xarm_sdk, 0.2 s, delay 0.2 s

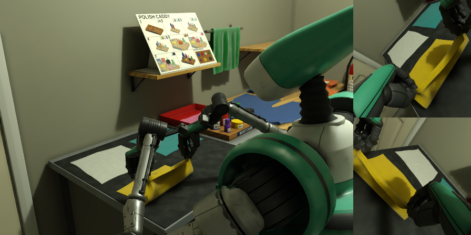R 545 -102 892, 1 0 -100, 95 33 1, 0, tips 15 45 122, 20 58 126, 4 56 125, -13 52 122, -27 54 109. L 541 101 892, 1 -1 -100, -95 31 -2, 0, tips 13 -48 121, 21 -56 125, 3 -54 125, -13 -50 122, -27 -52 110. Base. Camera -153 670 1365, 67 -68 -30, -72 -69 -3
right.set_servo_cartesian([545.1, -102.3, 891.6, 179.5, 0.1, 109.0])
right.set_gripper_position(0)
right.move_thumb(15.1, 45.1, 121.7)
right.move_index(19.8, 58.3, 125.6)
right.move_middle(3.7, 56.4, 124.8)
right.move_ring(-12.6, 51.8, 121.8)
right.move_little(-27.4, 53.8, 109.4)
left.set_servo_cartesian([540.9, 101.5, 892.2, -179.1, -0.2, -108.2])
left.set_gripper_position(0)
left.move_thumb(13.4, -47.7, 121.2)
left.move_index(20.7, -56.5, 125.2)
left.move_middle(3.2, -53.9, 124.8)
left.move_ring(-12.7, -50.0, 121.9)
left.move_little(-27.2, -51.8, 109.6)
base.move(0.0, 0.0, 0.0)

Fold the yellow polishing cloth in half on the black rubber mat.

right.set_servo_cartesian([586.7, -101.7, 890.1, 179.3, 0.1, 109.0])
right.set_gripper_position(3)
right.move_thumb(17.8, 65.1, 111.7)
right.move_index(19.6, 41.2, 118.6)
right.move_middle(4.4, 50.7, 122.4)
right.move_ring(-12.6, 52.1, 121.8)
right.move_little(-27.3, 54.1, 109.4)
left.set_servo_cartesian([582.0, 101.6, 889.7, -178.9, -0.1, -108.1])
left.move_thumb(18.3, -65.9, 112.1)
left.move_index(19.7, -41.2, 118.6)
left.move_middle(4.3, -47.8, 121.6)
left.move_ring(-12.7, -49.5, 121.9)
left.move_little(-27.2, -51.7, 109.6)
base.move(0.1, -0.1, 0.0)
